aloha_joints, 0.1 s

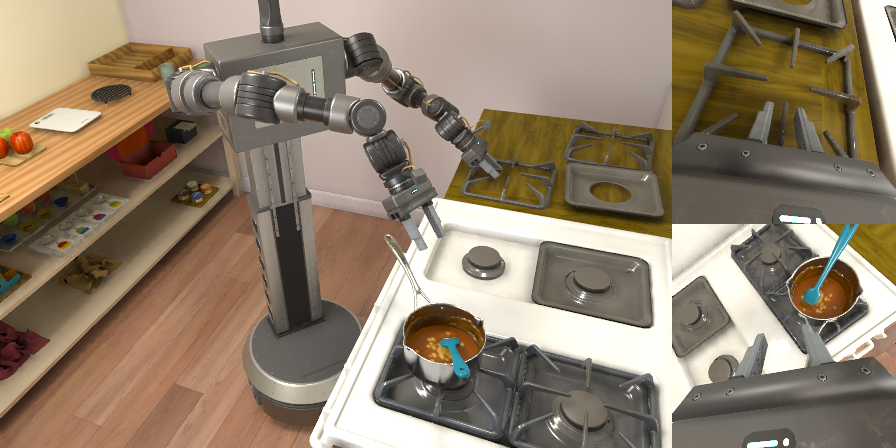R joints 106 -12 -115 54 -51 -2 -36, 737 85 1262, 61 20 -77, 31 -95 0, 50. L joints 137 142 -147 128 -20 -59 -105, 322 604 1056, 58 51 -64, 66 -75 0, 30. Torso joints 940. Base. Camera 1503 -438 1988, -75 30 -60, 41 91 -5
[2.397, 2.471, -2.566, 2.241, -0.355, -1.035, -1.827, 0.28, 1.857, -0.204, -2.005, 0.946, -0.886, -0.041, -0.622, 0.45, 0.940, 0.000, 0.000, 0.000]

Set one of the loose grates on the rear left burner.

[2.405, 2.489, -2.560, 2.237, -0.354, -1.029, -1.850, 0.28, 1.858, -0.205, -2.005, 0.947, -0.887, -0.041, -0.622, 0.45, 0.940, 0.000, 0.000, 0.000]
